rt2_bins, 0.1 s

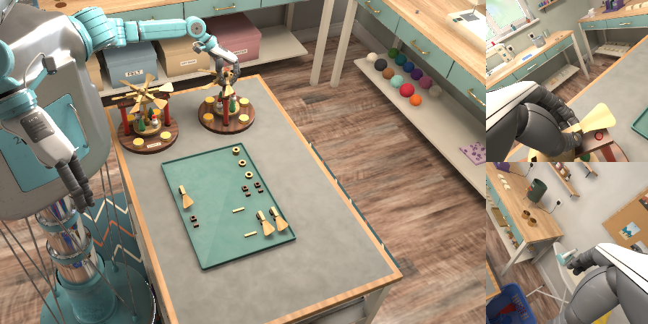R 440 -115 614, 0 0 -100, 100 -8 0, 96, tips 15 -12 123, 21 106 124, 4 106 125. L 91 692 197, 22 -18 -96, -66 -75 -1, 8, tips 16 -35 125, 24 -58 125, 7 -59 125. Base. Camera 966 -324 1208, -42 54 -73, 76 65 4

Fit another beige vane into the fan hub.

0 128 128 128 128 128 128 0 128 128 128 128 128 128 128 128 128 127 127 128 128 128 121 255 128 128 128 128 128 128 128 128 128 128 128 128
